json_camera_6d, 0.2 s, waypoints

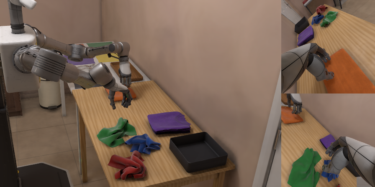R -109 58 1625, -4 89 45, 83 -22 52, 39, tips 14 23 134, 25 78 135, 7 78 135, -12 79 131. L -117 -61 2095, -12 77 62, -33 -62 71, 44, tips 14 -21 134, 25 -81 135, 6 -81 135, -11 -81 131. Base. Camera 1747, 4 -90 -44
{"right": {"position": [-0.109, 0.058, 1.625], "rotation": [-0.562, -0.387, 0.731, 0.826, -0.224, 0.517], "gripper": 0.039, "thumb": [0.014, 0.023, 0.134], "index": [0.025, 0.078, 0.135], "middle": [0.007, 0.078, 0.135], "ring": [-0.012, 0.079, 0.131]}, "left": {"position": [-0.117, -0.061, 2.095], "rotation": [-0.937, 0.122, -0.329, -0.330, -0.621, 0.711], "gripper": 0.044, "thumb": [0.014, -0.021, 0.134], "index": [0.025, -0.081, 0.135], "middle": [0.006, -0.081, 0.135], "ring": [-0.011, -0.081, 0.131]}, "base": [0.000, 0.000, 0.000]}

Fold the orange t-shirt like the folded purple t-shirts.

{"right": {"position": [-0.108, 0.058, 1.625], "rotation": [-0.570, -0.381, 0.728, 0.821, -0.227, 0.524], "gripper": 0.038, "thumb": [0.014, 0.023, 0.134], "index": [0.025, 0.077, 0.135], "middle": [0.006, 0.076, 0.135], "ring": [-0.012, 0.079, 0.131]}, "left": {"position": [-0.108, -0.018, 2.066], "rotation": [-0.936, 0.124, -0.328, -0.336, -0.583, 0.740], "gripper": 0.043, "thumb": [0.014, -0.021, 0.134], "index": [0.025, -0.081, 0.135], "middle": [0.006, -0.081, 0.135], "ring": [-0.011, -0.082, 0.131]}, "base": [0.000, 0.000, 0.000]}
